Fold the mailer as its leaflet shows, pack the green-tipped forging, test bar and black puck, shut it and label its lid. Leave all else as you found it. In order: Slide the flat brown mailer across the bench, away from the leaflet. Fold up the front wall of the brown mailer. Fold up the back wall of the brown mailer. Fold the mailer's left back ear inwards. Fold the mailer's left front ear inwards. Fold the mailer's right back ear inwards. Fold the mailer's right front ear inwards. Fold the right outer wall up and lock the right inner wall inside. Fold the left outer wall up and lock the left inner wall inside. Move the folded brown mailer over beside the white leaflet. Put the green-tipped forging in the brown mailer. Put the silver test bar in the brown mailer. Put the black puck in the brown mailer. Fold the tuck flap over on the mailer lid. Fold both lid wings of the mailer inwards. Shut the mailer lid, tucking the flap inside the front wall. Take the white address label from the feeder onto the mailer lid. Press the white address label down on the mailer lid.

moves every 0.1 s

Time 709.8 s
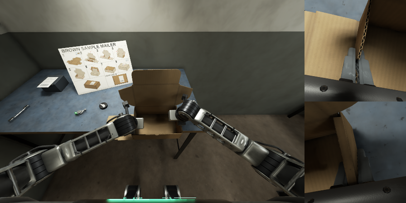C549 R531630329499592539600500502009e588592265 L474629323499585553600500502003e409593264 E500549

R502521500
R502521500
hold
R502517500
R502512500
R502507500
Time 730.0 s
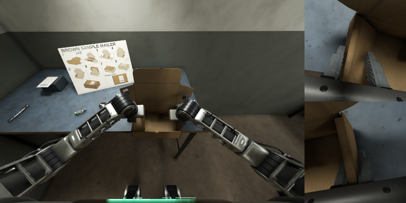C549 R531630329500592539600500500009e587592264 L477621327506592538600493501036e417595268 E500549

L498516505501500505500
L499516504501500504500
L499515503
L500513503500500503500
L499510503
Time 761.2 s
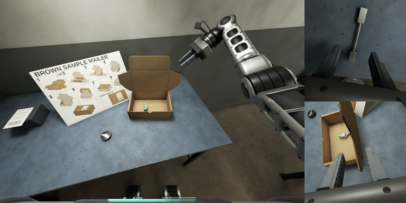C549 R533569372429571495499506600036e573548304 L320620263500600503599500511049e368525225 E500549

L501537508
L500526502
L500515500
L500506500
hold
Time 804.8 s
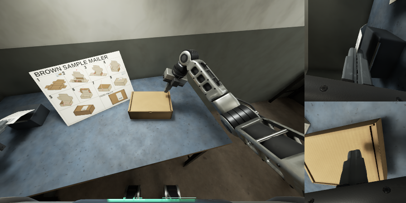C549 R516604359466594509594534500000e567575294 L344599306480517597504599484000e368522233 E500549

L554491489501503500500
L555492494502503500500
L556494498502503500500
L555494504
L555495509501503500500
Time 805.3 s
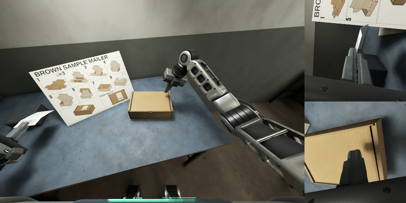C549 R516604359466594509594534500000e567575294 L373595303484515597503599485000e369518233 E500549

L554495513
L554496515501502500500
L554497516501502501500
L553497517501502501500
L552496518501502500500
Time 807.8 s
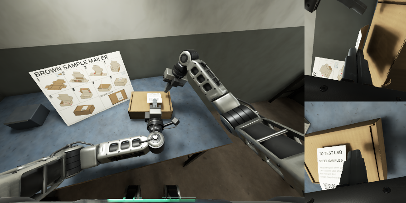C549 R516604359466594509594534500000e567575294 L500601339499508600500600492000e430598269 E500549

L500500500
L500501500
L500508500
R498500500 L500515501
R488502501 L500517501501501500500
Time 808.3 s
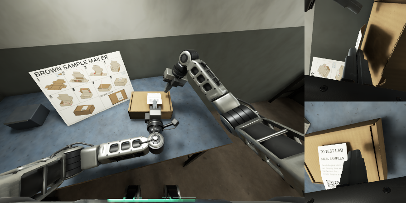C549 R516604359466594509594534500000e567575294 L501604339500508600500600492000e430598269 E500549

R477504501 L500516501
R470508501 L499511500
R470511501
R480512500 L500500500
R492513500
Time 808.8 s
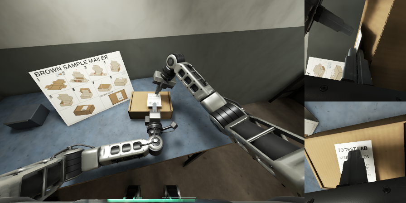C549 R503608359466594509594534500000e558575295 L501609339501507600500600493000e430598268 E500549

R498513500
R500511500
R500509500
R500508501
R500508501 L500499500
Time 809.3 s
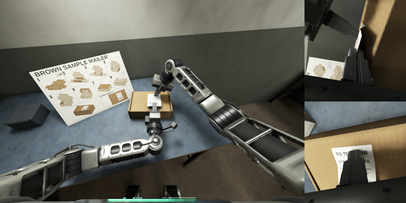C549 R502612360466593509594535500000e557577295 L500609339501507600500600493000e430598268 E500549

L500498500500500500510
L500498500500500500507
L500498499499500500505
L500499494
L498500488
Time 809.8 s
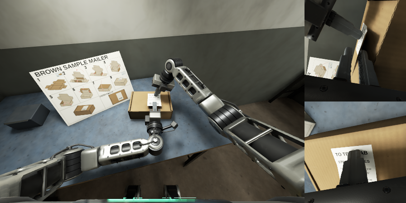C549 R502612360466593509594535500000e557577295 L500608338501508600500600492013e430599268 E500549

L491499481
L482497477e479500490
L469493480e468496491
R500506500e503500500 L460489486501500500508e459491490
R500498497 L455487490e456486489
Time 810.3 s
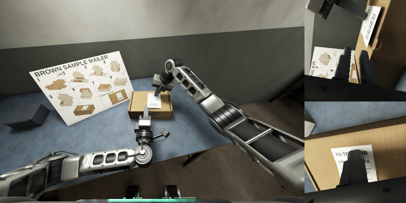C549 R502612360466593509594534500000e558576295 L488604328501508600500600492021e416597262 E500549

R500491493 L455486493500500500514e456482490
R500491479 L455485494e457478490
R501497470 L456484495500499500516
R501507478 L462486496
R500512491 L471490497500500500509
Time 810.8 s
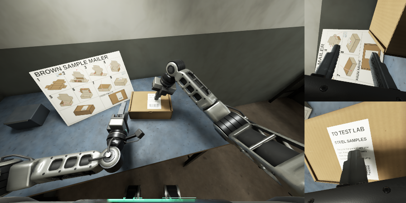C549 R502611350466594509594534500000e563581290 L465597324501508600500600492051e393586256 E500549

R500511499 L484495499
R500508500
R500508500
R500506500
R500498497
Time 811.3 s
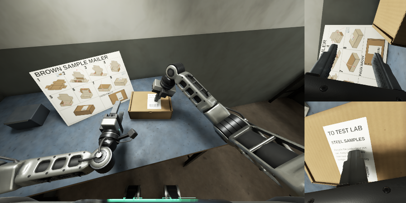C549 R502613350466593509594535500000e563582290 L461595324501508600500600492060e390583255 E500549

R500490492
R500491479
R500498469
R500507476
R500511490
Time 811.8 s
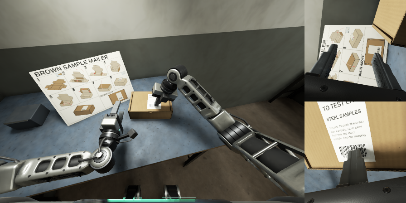C549 R502611339466594509594534500000e566586285 L461595324501508600500600492060e390583255 E500549

R500511499
R500508501
R500507501
hold
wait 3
L500501502
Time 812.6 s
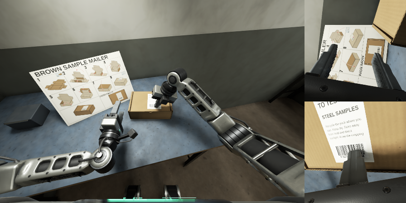C549 R502613339466593509594535500000e567587284 L461595324501508600500600492060e390583255 E500549

R500507501
hold
hold
R500496500
R502483500
R507469499
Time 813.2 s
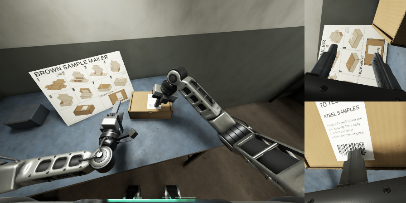C549 R503610338466594509594534500000e567586284 L461596324501508600500600492060e390583254 E500549

R516464497500500500510
R528471496500499500508e528485505
R538480495500499500511e541482500
R543485494e545482494
R543486494500500500528e542482491
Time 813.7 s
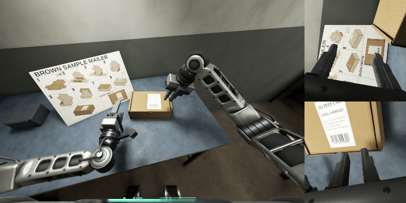C549 R519596336466594509594534500021e582578286 L461595324501508600500600492060e390583255 E500549

R543486494e537484488
R541486495500500500515e536481487
R535489495e530483488
R527491496499500500509
R515495498
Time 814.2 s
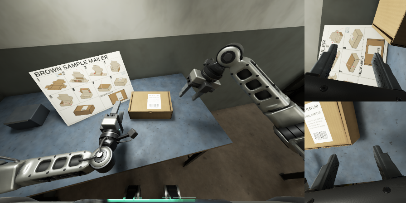C549 R538589333466594509594534500060e599570279 L461596324501508600500600492060e390583255 E500549

hold
hold
R500501500
hold
hold
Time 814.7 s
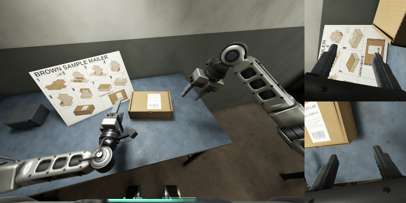C549 R540589333466594508594534500060e600569279 L461595324501508600500600492060e390583255 E500549

hold
hold
hold
hold
hold
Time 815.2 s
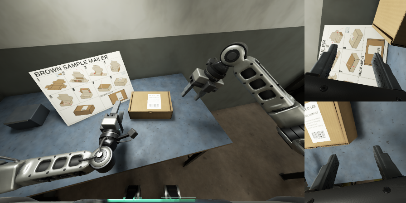C549 R540589333466594508594534500060e600569279 L461596324501508600500600492060e390583255 E500549

done
